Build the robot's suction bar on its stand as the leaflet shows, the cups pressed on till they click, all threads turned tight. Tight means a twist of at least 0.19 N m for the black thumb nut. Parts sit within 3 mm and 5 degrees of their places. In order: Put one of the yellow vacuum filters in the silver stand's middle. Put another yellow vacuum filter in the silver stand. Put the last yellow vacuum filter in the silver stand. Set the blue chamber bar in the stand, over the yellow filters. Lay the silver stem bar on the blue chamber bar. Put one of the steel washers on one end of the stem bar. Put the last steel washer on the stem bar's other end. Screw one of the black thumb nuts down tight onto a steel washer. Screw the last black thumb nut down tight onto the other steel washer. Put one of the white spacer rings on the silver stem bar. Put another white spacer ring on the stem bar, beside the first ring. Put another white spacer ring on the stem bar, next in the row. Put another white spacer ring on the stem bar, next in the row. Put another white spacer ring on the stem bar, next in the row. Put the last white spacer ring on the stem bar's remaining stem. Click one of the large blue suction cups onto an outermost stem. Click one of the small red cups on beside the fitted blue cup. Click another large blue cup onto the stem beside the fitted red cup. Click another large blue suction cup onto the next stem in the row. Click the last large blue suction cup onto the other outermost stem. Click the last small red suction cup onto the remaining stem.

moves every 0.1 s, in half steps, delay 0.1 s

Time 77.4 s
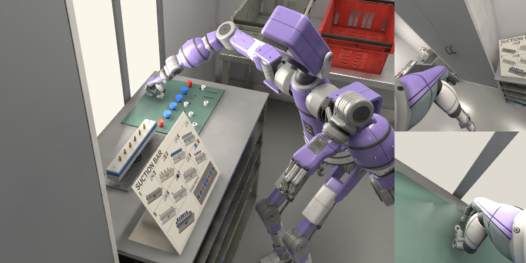C538 R450812707500600500409500541010t518529606i518564608m506543574r490540566e535724694 L570705456500600500587500550096t515512623i521394624m504394625r487393622e633718466

hold
R500500500
hold
hold
hold
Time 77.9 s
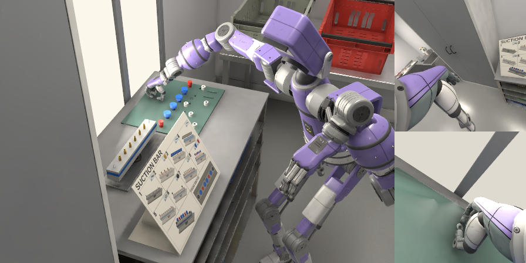C538 R450814706500600500409500541010t518529606i518564608m506543574r490540566e534724693 L570705456500600500587500550096t515512623i521394624m504394625r487393622e633718466

R500502500
hold
R500504500t500503500i500497500
Rt500505500i500495500
hold
Ri501495500
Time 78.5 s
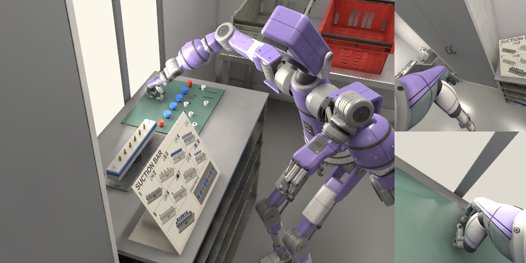C538 R450814706500600500409500541005t518533606i518562608m506543574r490540566e534725693 L570705456500600500587500550096t515512623i521394624m504394625r487393622e633718466

Rt500502500i501495500
Rt500499499i500498499m500500499r500500499
Rt500501498i500497498m500500497r500500497
hold
Rt501504498i501496499m500500497r500500497
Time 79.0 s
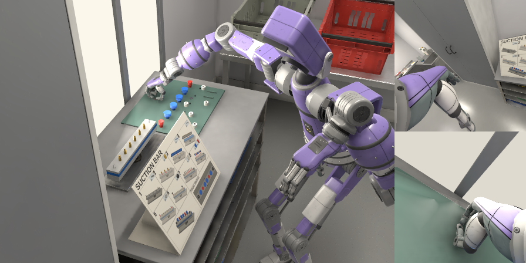C538 R450814707500600500409500541004t518532606i518560607m506544572r490540564e534725693 L570705456500600500587500550096t515512623i521394624m504394625r487393622e633718466

Rm500500497r500500497
Rm500500497
Rm500500497r500500497
Rm500500497
R500498500
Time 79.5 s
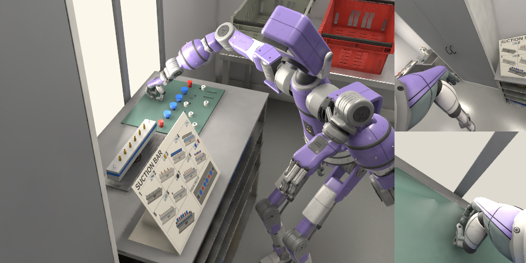C538 R450814707500600500409500541004t518533606i519560608m507544568r490540560e534725693 L570705456500600500587500550096t515512623i521394624m504394625r487393622e633718466

R500482500m500500497r500501498
R500460500
R500434497
R501418490500498500500m500501499r500502499
R500410470
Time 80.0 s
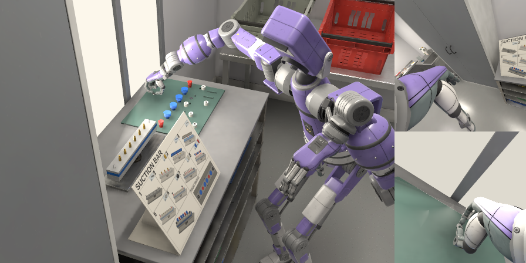C538 R450804706500600500409500541004t518533606i519560608m507544565r490541558e538722696 L570705456500600500587500550096t515512623i521394624m504394625r487393622e633718466

R500414449500496500500
R501434425
R500456408
R499474397499498499500
R499484397499496499500
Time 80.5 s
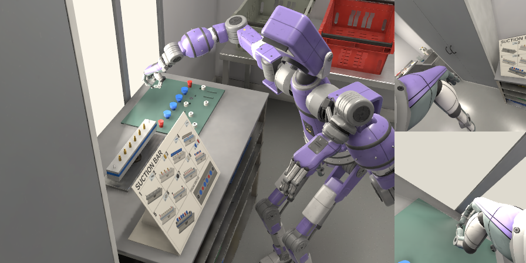C538 R450786688500600500408500539004t518533606i519560608m507545564r490543557e544718698 L570705456500600500587500550096t515512623i521394624m504394625r487393622e633718466

R501488392500496500500
R502488394500496500500
R502488394
R501488392
R501488392500498500500
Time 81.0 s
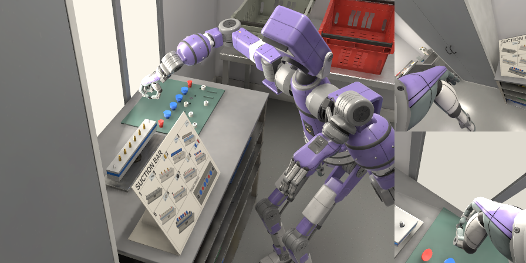C538 R450783660500600500407500537004t518533606i519560608m507545564r490543557e536720695 L570705456500600500587500550096t515512623i521394624m504394625r487393622e633718466

R501488395500496500500
R502496402
R502504418499498499500e456510465
R500514446
R499518477
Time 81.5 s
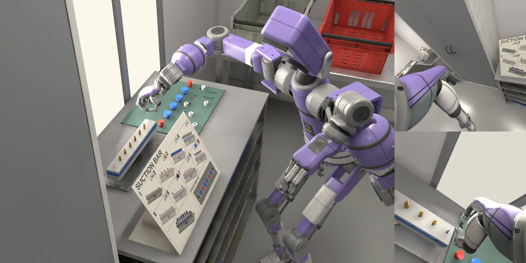C538 R451782635500600500406500535004t518533606i519560608m507545564r490543557e523724685 L570705456500600500587500550096t515512623i521394624m504394625r487393622e633718466

R503520494
R501512499
hold
hold
hold
Rt500503499i501495497
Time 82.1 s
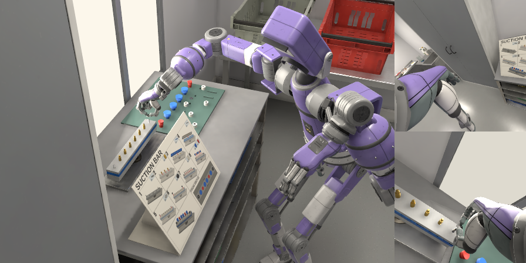C538 R451785633500600500406500535004t518533606i519560608m507545564r490543557e521725683 L570705456500600500587500550096t515512623i521394624m504394625r487393622e633718466

hold
hold
hold
hold
hold
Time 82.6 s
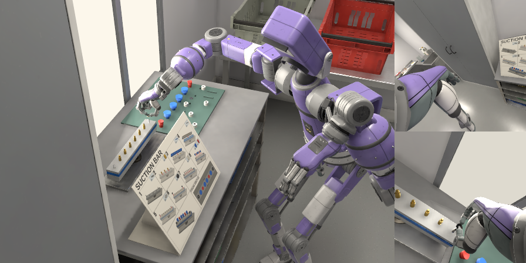C538 R451785633500600500406500534004t518532607i519559607m507545564r490543557e522725684 L570705456500600500587500550096t515512623i521394624m504394625r487393622e633718466

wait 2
R499508499
R497514500
R497516500
R497514500
R500512500
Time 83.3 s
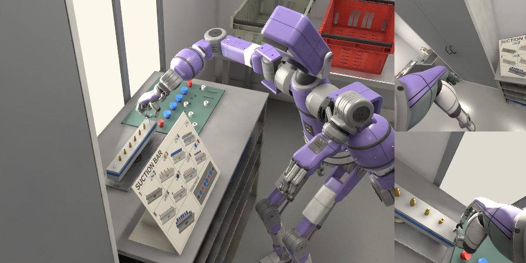C538 R450787633500600500406500534004t518532607i519559607m507545564r490543557e521726683 L570705456500600500587500550096t515512623i521394624m504394625r487393622e633718466

R500510500
R500510500
R500510500
R500510500
R500508500
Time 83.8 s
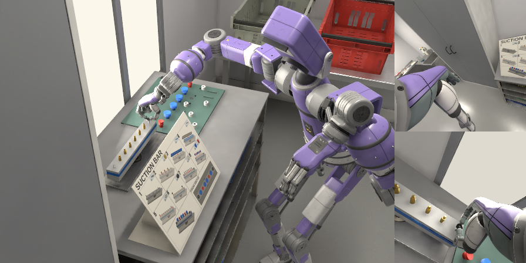C538 R450790633500600500406500535004t518532607i519559607m507545564r490543557e521727683 L570705456500600500587500550096t515512623i521394624m504394625r487393622e633718466

R500506500
hold
Ri500496498
hold
hold
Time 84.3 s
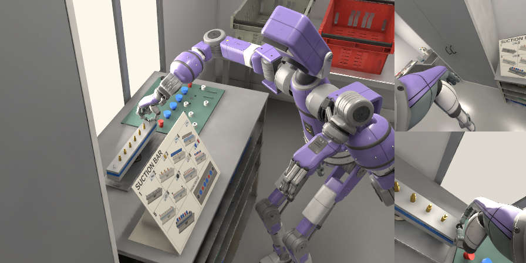C538 R450791633500600500406500534004t518532607i519559607m507545564r490543557e521727682 L570705456500600500587500550096t515512623i521394624m504394625r487393622e633718466

R500508500
R500514500
R500514500
R500508500t500503498i500497499
Rt500501500i500499500
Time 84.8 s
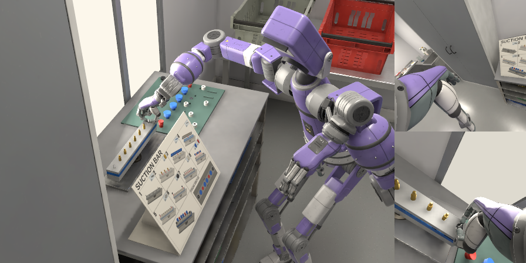C538 R450794633500600500406500534005t518532607i518559607m507545564r490543557e520727682 L570705456500600500587500550096t515512623i521394624m504394625r487393622e633718466

Rt500499500i500501500
Rt500498500
Rt500497500i500503500
Rt499495500i499507500m500499504r500499504
Rm500499507r500499505
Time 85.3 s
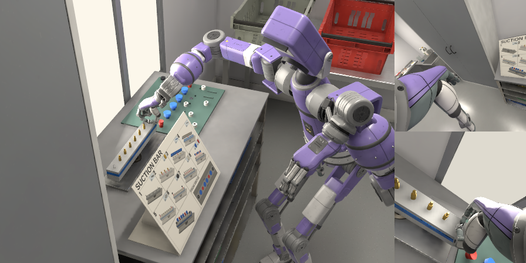C538 R450794633500600500406500534007t518531607i518561608m507545564r490543557e520727682 L570705456500600500587500550096t515512623i521394624m504394625r487393622e633718466

Rm500499507r500499505
Rm500500506r500499505
Rr500499504
Rr500499503
hold
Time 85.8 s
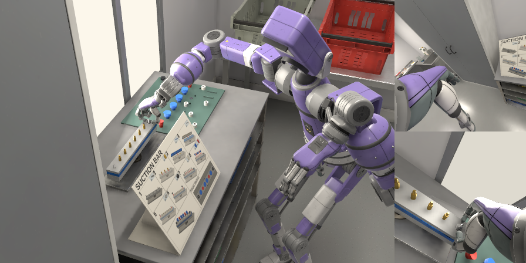C538 R450794633500600500406500534013t517527607i517567608m507543573r490541565e520727682 L570705456500600500587500550096t515512623i521394624m504394625r487393622e633718466

R500498500m500500501
R501480501500502500500
R502458504500508500500
R511438518500520500500
R523430534500530500500t500503499i500498500
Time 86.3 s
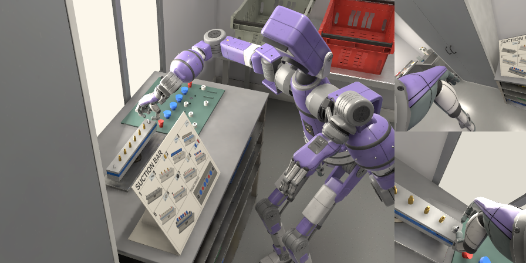C538 R451788634500600500408500538013t517527607i517567608m507543574r490540566e521727683 L570705456500600500587500550096t515512623i521394624m504394625r487393622e633718466

R538450559501536499500m500500499
R548482578501538499500t500502500m499500500
R554500589501538499500t500501500
R557506592501538499500t501503499i501497499m500500497r500500497
R555510588500538500500t500499500i500499500m501500500r500499500
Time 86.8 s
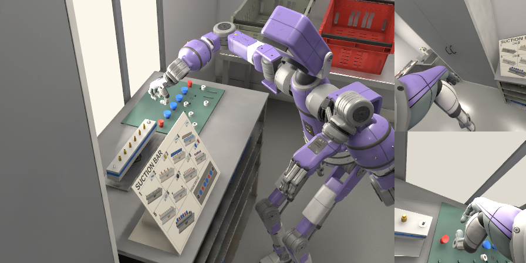C538 R462780653500600500426500567010t517529606i517565608m506543574r490540566e530722691 L570705456500600500587500550096t515512623i521394624m504394625r487393622e633718466

R555512591500538500500t500499500m500500501r500500501e557490536
R554510589501538499500
R555508588501538499500
R558510591501538499500
R555510588500538500500
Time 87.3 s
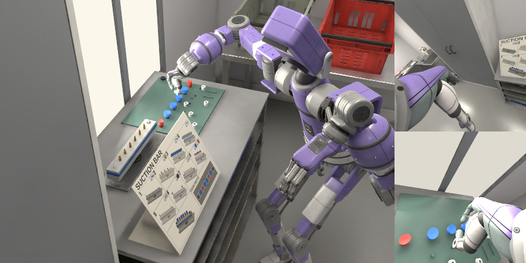C538 R477782677500600500453500588010t517529606i518564608m506543574r490540566e546719699 L570705456500600500587500550096t515512623i521394624m504394625r487393622e633718466

R555512591500538500500
R552516588501536499500
R549532583501536499500e542496511
R546550574500532500500
R531570552500518500500
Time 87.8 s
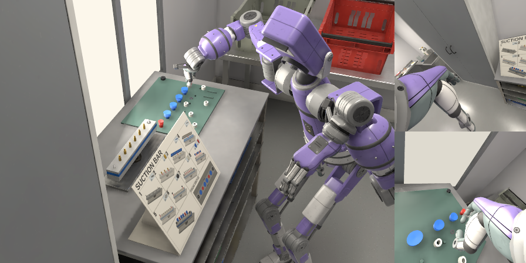C538 R491789700500600500486500599010t517529606i518564608m506543574r490540566e559715703 L570705456500600500587500550096t515512623i521394624m504394625r487393622e633718466

R520578532
R509564514
R503542506
R500522500
R500510500
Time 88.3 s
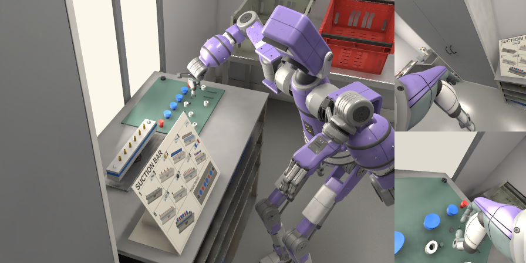C538 R495804706500600500491500600010t517529606i518564608m506543574r490540566e558716703 L570705456500600500587500550096t515512623i521394624m504394625r487393622e633718466

R500506500
hold
hold
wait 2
R497510503
R493522507
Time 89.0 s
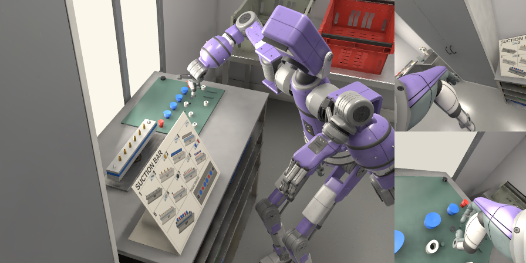C538 R495805706500600500491500600010t517529606i518564608m506543574r490540566e557716703 L570705456500600500587500550096t515512623i521394624m504394625r487393622e633718466

R493528507
R496530507
R499528504e487512496
R500522500
R500512500
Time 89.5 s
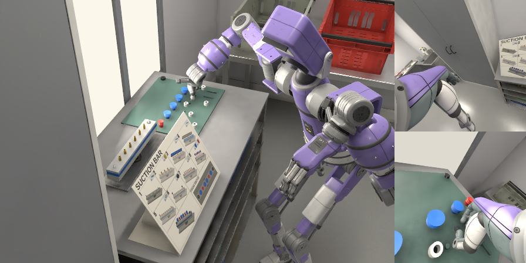C538 R494812708500600500491500600010t517529606i518564608m506543574r490540566e553718702 L570705456500600500587500550096t515512623i521394624m504394625r487393622e633718466

R500504500
hold
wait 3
R500502500
hold
R500502500t500502500i500497500
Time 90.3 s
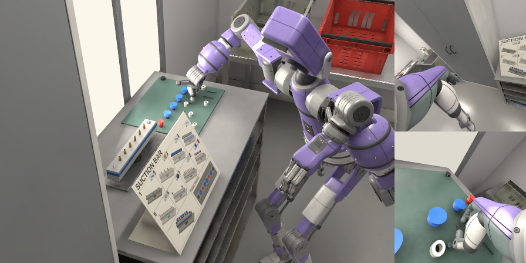C538 R494814708500600500491500600010t517529606i518564608m506543574r490540566e552719701 L570705456500600500587500550096t515512623i521394624m504394625r487393622e632718466

Rt500505500i500495500
hold
Ri500495500
Rt500502500i500495500
Rt500498499i500499499
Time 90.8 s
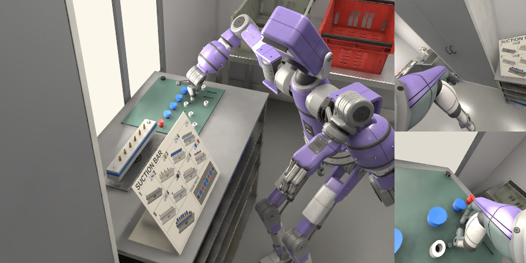C538 R494814708500600500491500600004t517533606i518561608m506543574r490540566e552719701 L570705456500600500587500550096t515512623i521394624m504394625r487393622e632718466

Rt501501498i501497498m500500498r500500498
Rm500500497r500500497
R500502500t500504499i500497499m500500497r500500497
Ri500496499m500500497r500500497
Rm500500497r500500497
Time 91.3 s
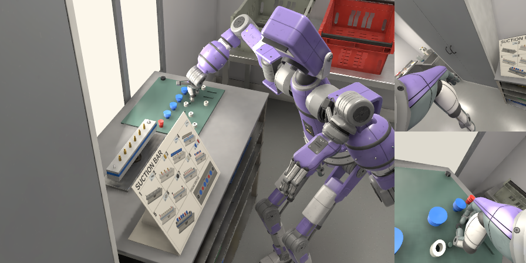C538 R494814707500600500491500600004t518533606i518560608m506543571r490540563e551719701 L570705456500600500587500550096t515512623i521394624m504394625r487393622e632718466

Rm500500497r500500497
Rm500500497r500500497
hold
Rm500501497r500501498
hold
hold
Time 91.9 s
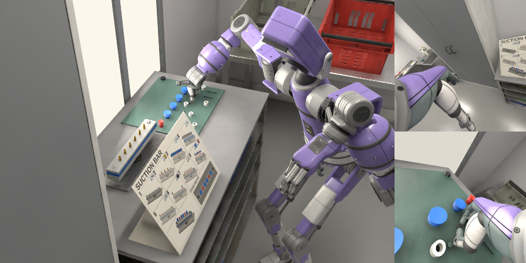C538 R494814707500600500491500600004t518533606i518560608m506544566r490541559e551719701 L570705456500600500587500550096t515512623i521394624m504394625r487393622e632718466

R501484501r500501499
R501460501
R500432500500496500500
R496416496500490500500
R488406484500484500500
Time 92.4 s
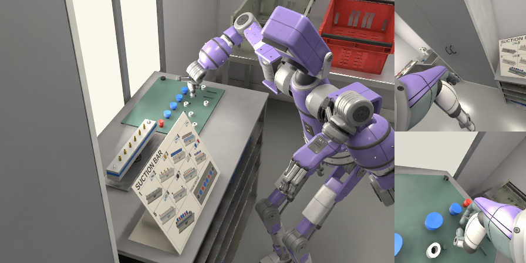C538 R494806707500600500490500599004t517533606i518559608m506544565r490542557e556717703 L570705456500600500587500550096t515512623i521394624m504394625r487393622e632718466

R479408467499482499500
R465430444500482500500e493502499
R453454424500480500500e463514493
R445476412500480500500e441518487
R445490409500482500500e434520483
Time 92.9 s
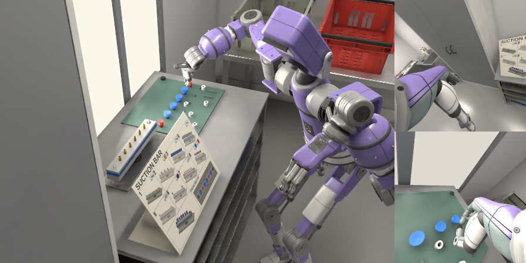C538 R487786696500600500474500597004t517533606i518559608m506544565r490542557e558715703 L570705456500600500587500550096t515512623i521394624m504394625r487393622e633718466

R443494408500482500500
R442494407499480499500
R445496409499480499500
R445496409500480500500
R445494409499482501500
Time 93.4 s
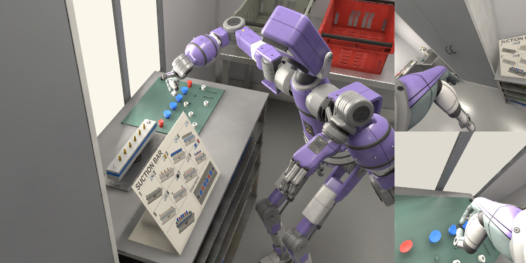C538 R472784671501600500457500590004t517533606i518559608m506544565r490542557e539720696 L570705456500600500587500550096t515512623i521394624m504394625r487393622e633718466

R445494409499482501500
R445496409500480500500
R443496408500480500500
R445494409499482501500e439512439
R445494409500482503500e443510435
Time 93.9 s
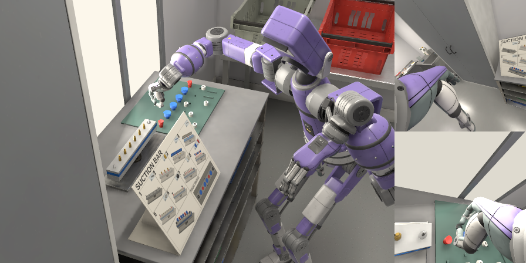C538 R457783647501600500442501581004t517533606i518559608m506544565r490542557e521726683 L570705456500600500587500550096t515512623i521394624m504394625r487393622e633718466

R443494408500480503500e447506433
R446496408500480500500
R449496416500482500500
R455498427499486501500
R469506448499492501500
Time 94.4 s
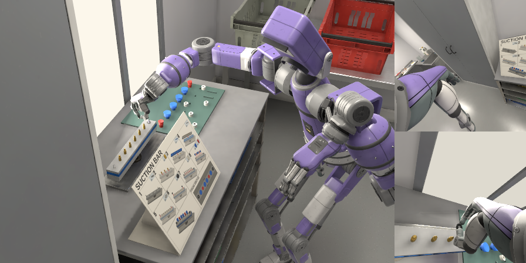C538 R442781623501600500429501570004t517533606i518559608m506544565r490542557e507728664 L570705456500600500587500550096t515512623i521394624m504394625r487393622e633718466

R483512474
R494510492
R499504499
hold
hold
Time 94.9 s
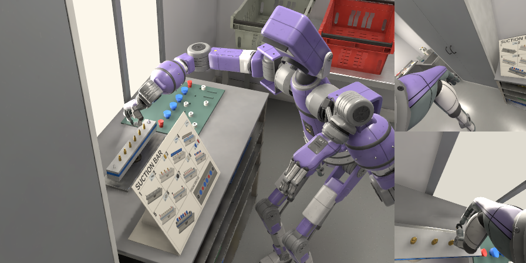C538 R438783615500600500426501568004t517533606i518559608m506544565r490542557e504729657 L570705456500600500587500550096t515512623i521394624m504394625r487393622e633718466

B499499505
B496497519
B492494536
B490492546
B490492544
B493495529
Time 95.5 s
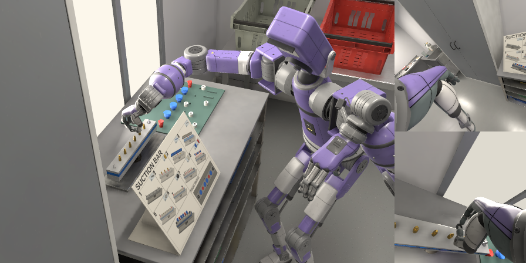C538 R438783603500600500421501561004t517533606i518559608m506544565r490542557e500729650 L584705455500600500582500558096t515512623i521394624m504394625r487393622e645718471

hold
hold
hold
hold
hold
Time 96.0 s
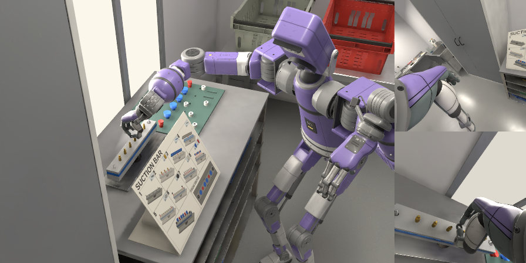C538 R438783596500600500418501557004t517533606i518559608m506544565r490542557e498729647 L592705456500600500579500562096t515512623i521394624m504394625r487393622e653718475

hold
hold
hold
Re497484497
Re496468495
Re496464495
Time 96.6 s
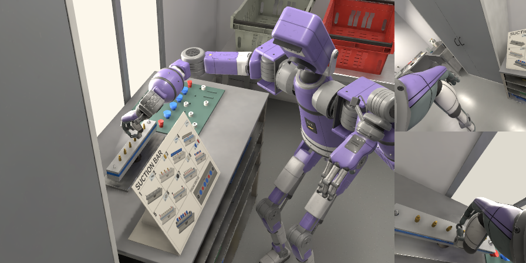C538 R438783596501600500418501557004t517533606i518559608m506544565r490542557e498728646 L592705456500600500579500562096t515512623i521394624m504394625r487393622e653718475

Re499464498
Re498468494
Re498466491
Re499468493
hold
